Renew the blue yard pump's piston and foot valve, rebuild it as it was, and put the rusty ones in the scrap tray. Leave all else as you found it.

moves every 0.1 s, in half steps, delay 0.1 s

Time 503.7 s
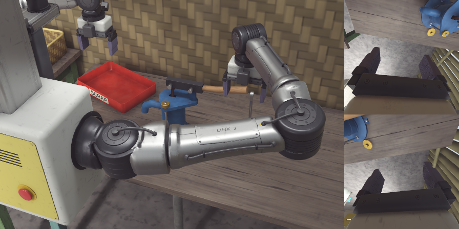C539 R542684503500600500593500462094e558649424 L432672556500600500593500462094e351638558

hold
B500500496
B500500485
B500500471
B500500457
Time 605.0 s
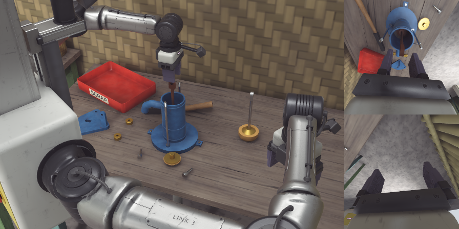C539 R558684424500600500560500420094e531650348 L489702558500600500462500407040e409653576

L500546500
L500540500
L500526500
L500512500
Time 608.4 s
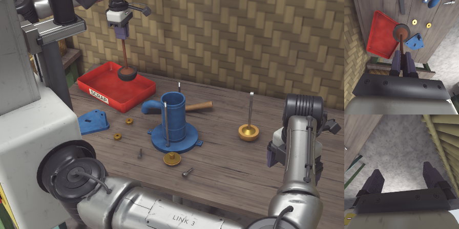C539 R558684424500600500560500420094e531650348 L443688606501600500462500407010e367649580

L421542585
L423542584
L423542584e476510494
L425542581e484510497
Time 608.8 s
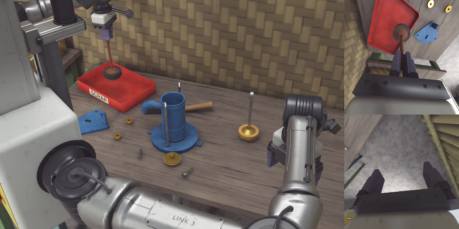C539 R558684424500600500560500420094e531650348 L425698625501600500462500407010e358654579

L436538569e496510499
L451538555e501512501
L475532531e506510500
L494524510e504506501
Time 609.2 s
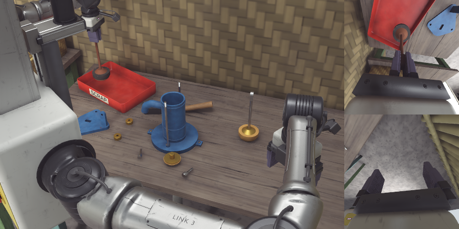C539 R558684424500600500560500420094e531650348 L412708639501600500463500407010e356657578

L503512500e501504501
Le501500501
hold
hold
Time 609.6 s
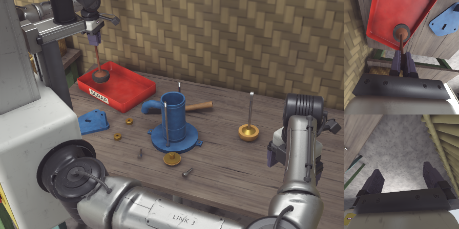C539 R558684424500600500560500420094e531650348 L412711639500600500463500407010e357658579

hold
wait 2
L502494504
hold
L501494501
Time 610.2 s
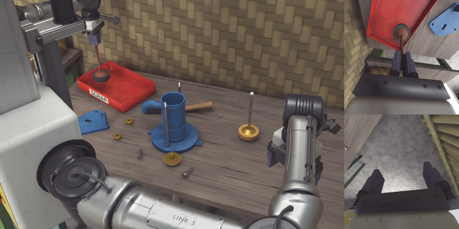C539 R558684424500600500560500420094e531650348 L412711639500600500463500407010e357658579

hold
hold
L499504501
L499514501
L499530501
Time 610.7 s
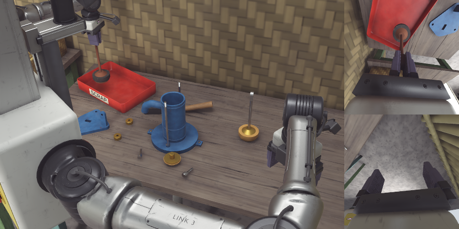C539 R558684424500600500560500420094e531650348 L412711639501600500463500407010e357658579

L499544501
L500546500
L500540500
L500526503
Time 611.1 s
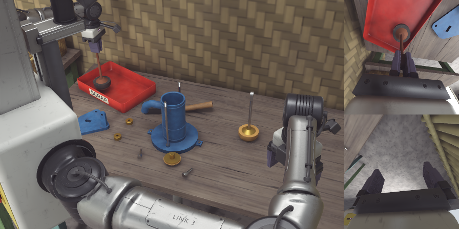C539 R558684424500600500560500420094e531650348 L412721639501600500463500407010e358661579

L500514503
L499504501
hold
hold
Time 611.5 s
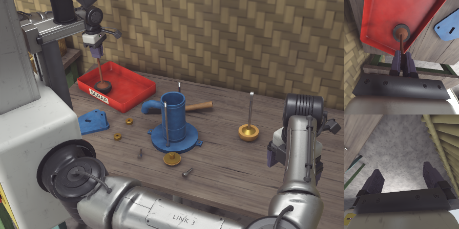C539 R558684424500600500560500420094e531650348 L412725639500600500463500407010e359663579

hold
L501500501500502500516
hold
hold
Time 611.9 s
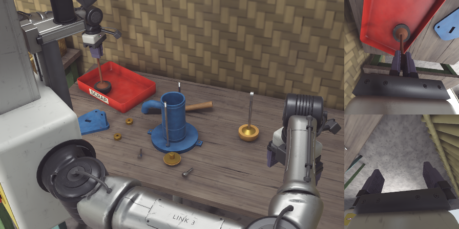C539 R558684424500600500561500420094e531650348 L412725639500600500462500408010e359663579

hold
hold
hold
hold
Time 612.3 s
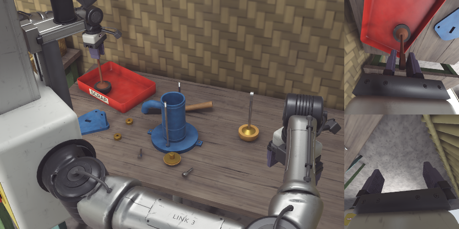C539 R558684424500600500560500420094e531650348 L412725639500600500462500408026e359663579

hold
hold
hold
L499500499
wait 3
L500488500
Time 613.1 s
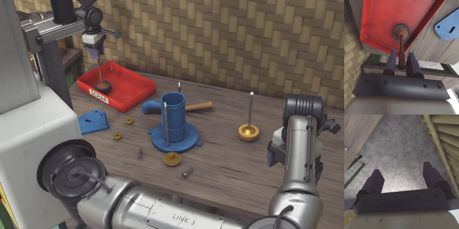C539 R558684424500600500560500420094e531650348 L412725639500600500462500408026e359663579

L500474500
L500450500500498500500
L507432495500496500540e493472502
L535440467500480500540
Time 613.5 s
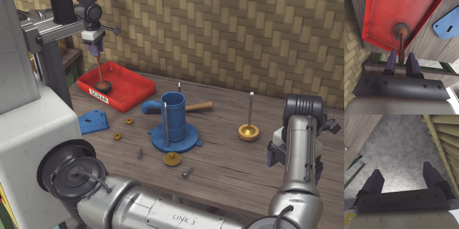C539 R558684424500600500560500420094e531650348 L412720639501600500462500407026e357661579

L564460434500462500540
L579480415500454500540
L582490410499452501540
L584496411499452501540
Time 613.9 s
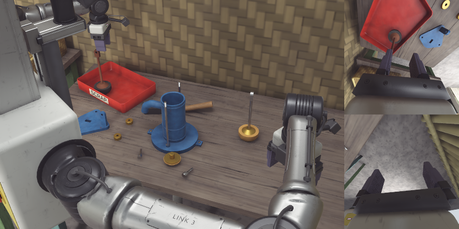C539 R558684424500600500560500420094e531650348 L424710627501600501485501401048e357658579

L587498411500452500538e539492505
L584500411499450499500e544492507
L584500411499450499500e553496507
L584502411499450499500e561500506
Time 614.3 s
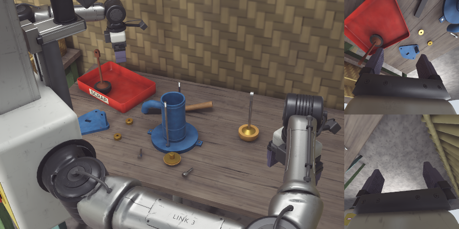C539 R558684424500600500560500420094e531650348 L442709607500600501522501403084e365656580

L584502411500450500500e564496503
L584504411500450500500
L584504411499452499500
L584506411499450499500
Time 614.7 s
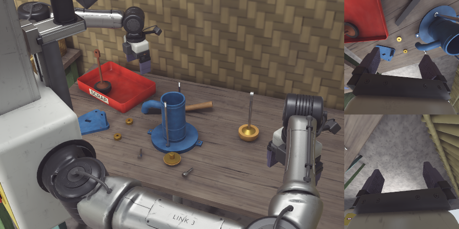C539 R558684424500600500560500420094e531650348 L461709588500600501557501418094e380656581

L583508413500450500500e587502489
L581514414500452500500e586500485
L577518416499454499500e584506481
L560528436499464499500e567514482
